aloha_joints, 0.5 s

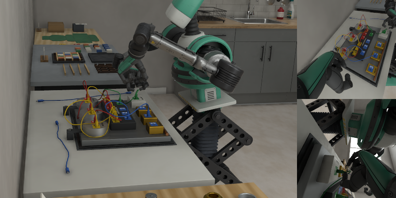R joints 49 81 -57 130 144 -63 -148, 295 -97 96, 21 79 -58, -91 38 18, 12, tips 18 28 107, 17 66 108, 7 44 74, -10 40 65, -21 39 59. L joints 91 84 -55 97 119 -100 -10, 401 368 261, -42 -13 -90, -73 63 25, 12, tips 17 -28 106, 18 -66 107, 7 -44 74, -10 -40 66, -21 -39 60. Torso joints 196. Base. Camera 763 1915 680, -24 -93 -29, -97 24 4
[1.584, 1.472, -0.961, 1.697, 2.083, -1.743, -0.171, 0.12, 0.017, -0.028, 0.106, 0.018, -0.066, 0.107, 0.007, -0.044, 0.074, -0.010, -0.040, 0.066, -0.021, -0.039, 0.060, 0.858, 1.415, -1.003, 2.277, 2.507, -1.108, -2.590, 0.12, 0.018, 0.028, 0.107, 0.017, 0.066, 0.108, 0.007, 0.044, 0.074, -0.010, 0.040, 0.065, -0.021, 0.039, 0.059, 0.196, 0.000, 0.000, 0.000]

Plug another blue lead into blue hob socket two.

[1.588, 1.468, -0.958, 1.695, 2.082, -1.749, -0.167, 0.12, 0.017, -0.027, 0.106, 0.018, -0.066, 0.107, 0.007, -0.044, 0.075, -0.010, -0.040, 0.066, -0.021, -0.039, 0.059, 0.982, 1.776, -0.895, 2.497, 2.597, -0.768, -2.126, 0.12, 0.018, 0.028, 0.107, 0.017, 0.066, 0.108, 0.007, 0.044, 0.074, -0.010, 0.040, 0.065, -0.021, 0.039, 0.059, 0.194, 0.000, 0.000, 0.000]
